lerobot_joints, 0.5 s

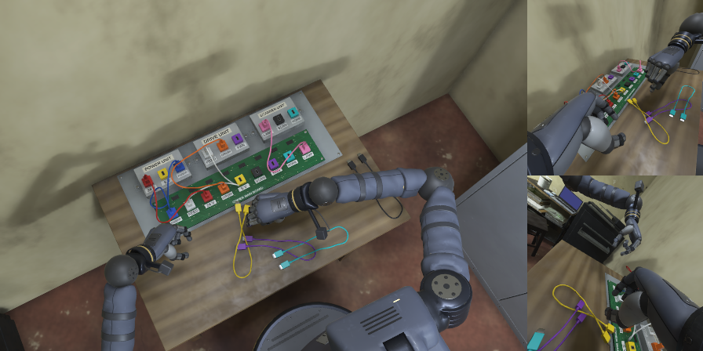R joints 65 39 -71 116 74 -42 -3, 464 35 142, 14 35 -93, 24 90 37, 14, tips 15 27 124, 15 67 126, 7 44 74, -10 40 66, -21 39 59. L joints 48 63 -34 105 104 -72 4, 486 231 188, -26 -40 -88, -80 60 -3, 16, tips 15 -25 124, 15 -68 125, 7 -44 74, -10 -40 66, -21 -39 59. Torso joints 663. Base. Camera 152 223 1489, 30 -19 -94, -47 -88 3
{"right_j1.pos": 64.9, "right_j2.pos": 38.8, "right_j3.pos": -71.3, "right_j4.pos": 116.1, "right_j5.pos": 73.6, "right_j6.pos": -41.5, "right_j7.pos": -3.1, "right_grip.pos": 14, "right_thumb_x.pos": 14.9, "right_thumb_y.pos": 26.8, "right_thumb_z.pos": 124.5, "right_index_x.pos": 15.0, "right_index_y.pos": 67.1, "right_index_z.pos": 125.6, "right_middle_x.pos": 6.7, "right_middle_y.pos": 44.0, "right_middle_z.pos": 73.8, "right_ring_x.pos": -9.8, "right_ring_y.pos": 40.4, "right_ring_z.pos": 65.8, "right_little_x.pos": -21.1, "right_little_y.pos": 39.4, "right_little_z.pos": 59.3, "left_j1.pos": 47.5, "left_j2.pos": 63.2, "left_j3.pos": -34.3, "left_j4.pos": 105.3, "left_j5.pos": 104.0, "left_j6.pos": -71.5, "left_j7.pos": 3.7, "left_grip.pos": 17, "left_thumb_x.pos": 14.7, "left_thumb_y.pos": -24.9, "left_thumb_z.pos": 124.5, "left_index_x.pos": 15.3, "left_index_y.pos": -68.0, "left_index_z.pos": 125.3, "left_middle_x.pos": 6.5, "left_middle_y.pos": -44.0, "left_middle_z.pos": 73.7, "left_ring_x.pos": -10.0, "left_ring_y.pos": -40.5, "left_ring_z.pos": 65.7, "left_little_x.pos": -21.1, "left_little_y.pos": -38.7, "left_little_z.pos": 59.5, "t1.pos": 662.9, "forward.pos": 0.0, "left.pos": 0.0, "turn_left.pos": 0.0}

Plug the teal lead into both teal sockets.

{"right_j1.pos": 63.5, "right_j2.pos": 42.1, "right_j3.pos": -71.8, "right_j4.pos": 117.5, "right_j5.pos": 88.7, "right_j6.pos": -38.6, "right_j7.pos": -35.6, "right_grip.pos": 14, "right_thumb_x.pos": 14.9, "right_thumb_y.pos": 27.0, "right_thumb_z.pos": 124.5, "right_index_x.pos": 14.8, "right_index_y.pos": 67.2, "right_index_z.pos": 125.6, "right_middle_x.pos": 6.6, "right_middle_y.pos": 44.0, "right_middle_z.pos": 73.9, "right_ring_x.pos": -9.9, "right_ring_y.pos": 40.6, "right_ring_z.pos": 65.7, "right_little_x.pos": -20.8, "right_little_y.pos": 39.5, "right_little_z.pos": 59.3, "left_j1.pos": 51.3, "left_j2.pos": 60.9, "left_j3.pos": -36.2, "left_j4.pos": 103.3, "left_j5.pos": 106.7, "left_j6.pos": -76.3, "left_j7.pos": -1.7, "left_grip.pos": 17, "left_thumb_x.pos": 14.9, "left_thumb_y.pos": -24.9, "left_thumb_z.pos": 124.4, "left_index_x.pos": 15.3, "left_index_y.pos": -67.3, "left_index_z.pos": 125.2, "left_middle_x.pos": 6.4, "left_middle_y.pos": -43.4, "left_middle_z.pos": 73.1, "left_ring_x.pos": -10.0, "left_ring_y.pos": -40.6, "left_ring_z.pos": 65.8, "left_little_x.pos": -20.8, "left_little_y.pos": -38.6, "left_little_z.pos": 59.4, "t1.pos": 662.2, "forward.pos": 0.0, "left.pos": 0.0, "turn_left.pos": 0.0}
